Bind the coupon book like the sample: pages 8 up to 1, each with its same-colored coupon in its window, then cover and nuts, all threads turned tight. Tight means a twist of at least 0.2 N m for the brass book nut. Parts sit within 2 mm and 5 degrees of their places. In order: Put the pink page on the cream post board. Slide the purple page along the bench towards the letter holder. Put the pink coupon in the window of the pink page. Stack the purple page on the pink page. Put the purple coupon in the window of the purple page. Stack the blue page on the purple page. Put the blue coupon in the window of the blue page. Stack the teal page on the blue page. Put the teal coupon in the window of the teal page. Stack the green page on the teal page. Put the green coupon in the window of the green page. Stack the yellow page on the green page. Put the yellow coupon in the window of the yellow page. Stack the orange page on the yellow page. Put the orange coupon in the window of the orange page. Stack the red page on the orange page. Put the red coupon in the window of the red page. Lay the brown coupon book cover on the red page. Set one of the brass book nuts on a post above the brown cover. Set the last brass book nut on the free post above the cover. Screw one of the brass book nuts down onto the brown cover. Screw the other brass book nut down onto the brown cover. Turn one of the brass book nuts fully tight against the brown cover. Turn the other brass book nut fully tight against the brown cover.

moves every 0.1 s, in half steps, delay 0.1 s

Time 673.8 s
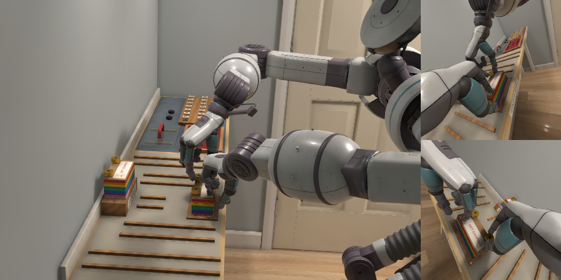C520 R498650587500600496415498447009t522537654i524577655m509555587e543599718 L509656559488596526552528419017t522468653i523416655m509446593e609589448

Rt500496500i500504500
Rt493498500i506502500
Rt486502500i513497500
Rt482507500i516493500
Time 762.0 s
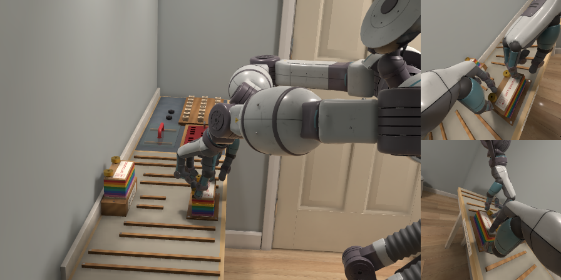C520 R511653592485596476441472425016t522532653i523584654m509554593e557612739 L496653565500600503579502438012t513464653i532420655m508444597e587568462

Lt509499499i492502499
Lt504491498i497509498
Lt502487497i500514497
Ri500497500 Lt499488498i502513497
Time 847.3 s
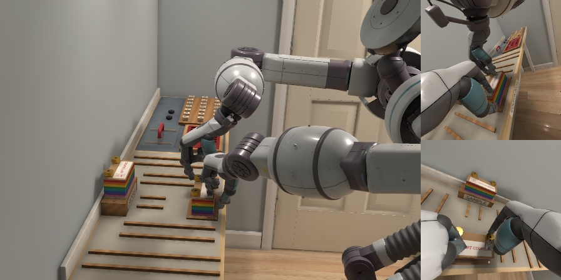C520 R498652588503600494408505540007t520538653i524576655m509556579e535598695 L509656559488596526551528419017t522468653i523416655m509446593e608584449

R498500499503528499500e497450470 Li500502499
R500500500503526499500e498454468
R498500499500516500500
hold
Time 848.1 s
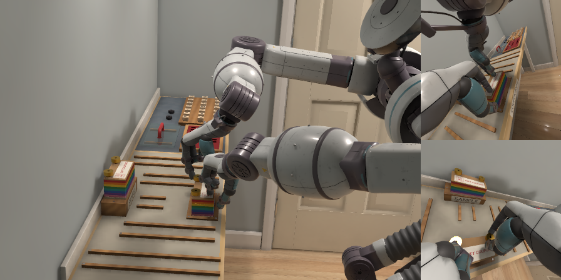C520 R498652587502600494420506559007t520538653i524576655m509556579e534588688 L508656559488596526551528419017t522468653i523416654m509446593e608584449

R498500499501500498500t501503499i500497499
Rt500499500i500501500
Li500502500
R500500500t501500500i500501500
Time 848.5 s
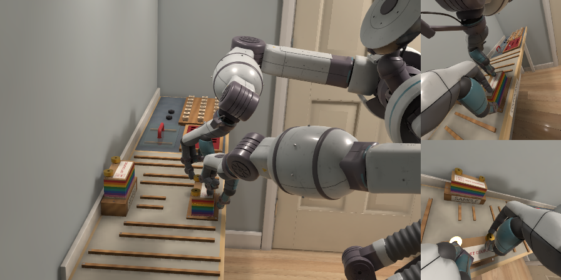C520 R498652587503600494420506559011t519536653i524578655m509556579e534588688 L508656559488596526551528419017t522468653i523416654m509446593e608584449

R500500500502498501500i500499500
R500500500502488501500t501498500i500502500
R498502499502472501500t501495500i499505500m500499503e506490526
R497500501501452503500i499506499m500499504
R500500500501436503500t500497500i499504500m500499509e515490562
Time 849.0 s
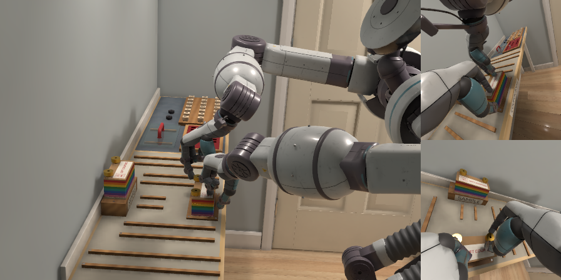C520 R498652587502600495414504551013t521534653i523580655m509556579e535587690 L508656559488596526551528419017t522468653i523416655m509446593e608584449

R500500500498428503500t501500500m500499505
R499500502498426503500t501502500m500500503e522502578
R499502502498424503500i500499500m500500503 Li500502500
R498502499498428503500e523514571
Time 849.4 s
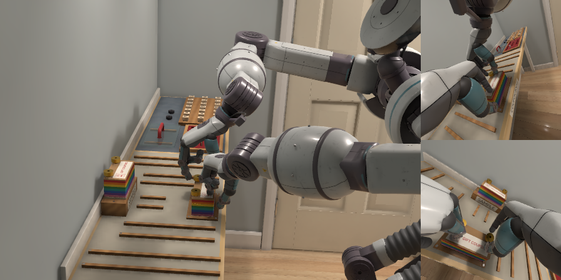C520 R498652587502600498400502502017t521532653i523584655m509554586e538586703 L508656559488596526551528419017t522468653i523416655m509446593e608584449

R498502499496440502500
R499502502495454501500m499500503e518508545
R499502502495468501500
R497502501497480501500t499502500i500498500m500500504
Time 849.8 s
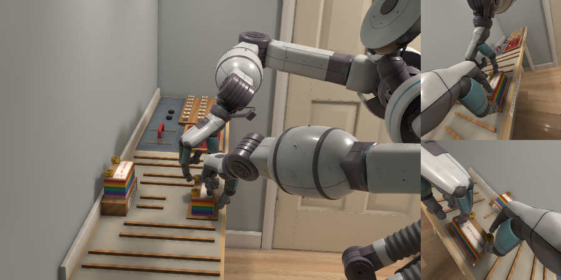C520 R498651587500600497409499458015t522533653i523584655m509554589e542588714 L508656559488596526551528419017t522468653i523416655m509446593e608584449

R498502499500490500500t499505500i501494500
Rt499505500
Rt500506500i501494500
Rt500503499i500498499
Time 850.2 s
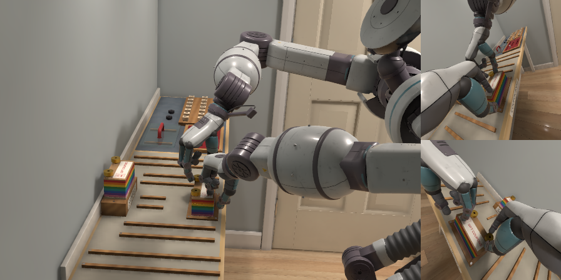C520 R498651587500600497413498450011t522535654i523580655m509554593e543588716 L508656559488596526551528419017t522468653i523416655m509446593e608584449

Rt500506498i500495498m500500498 Li500503500
Rt500509497i501492497m500499496
Rt500511497i501491497
Ri501491498m500500496
Rm500500496 Li500502500
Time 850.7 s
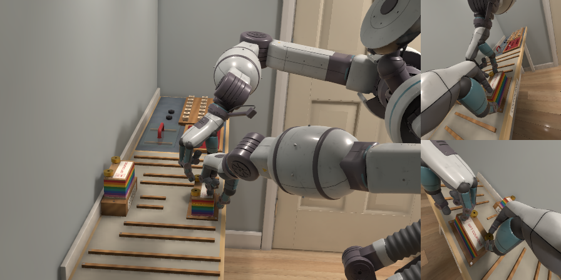C520 R498651587500600497413499450009t522537653i523578654m509554590e543588717 L508656559488596526551528419017t522468653i523417655m509446593e608584449

Rm500500496
Rt501509498m500500501
Rt500499499i500501499m500500504
Rt500495500i501505500m500501506 Li500501499
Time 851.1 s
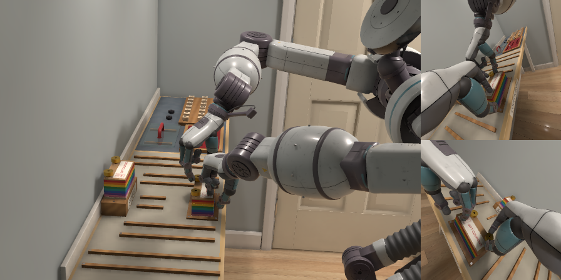C520 R498651587500600497413498450009t522537653i523578655m509554587e543588716 L508656559487596526551528419017t522468653i523417655m509446593e608584449

Rt495496500i504504500m500501505
Rt488500500i511500500m500501504
Rt483506500i515494500m500501503
Rt484509500i514492500m500500503
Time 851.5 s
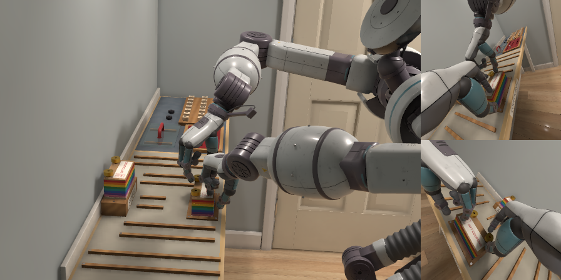C520 R498651587500600497413498450014t515534653i531581654m509555593e543588716 L508656559488596526551528419017t522468653i523416655m509446593e608584449

Rt492510500i507491500
Rt502510500i499491499m500500502
Rt508511499i494489497
Rt510507500i494492498
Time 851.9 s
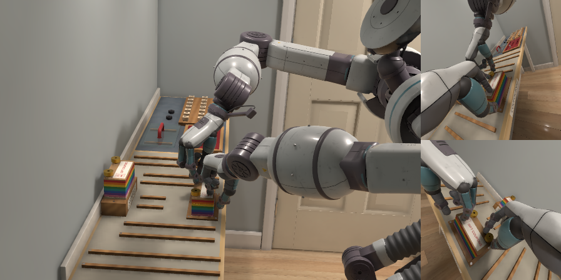C520 R498651587500600497413498450000t505545653i539571654m509555596e543588717 L508656559488596526551528419017t522468653i523416655m509446593e608584449

Rt509505500
Rt510504500i496494498m499501501
Rt511504499i495494497
Rt512504499i493494497
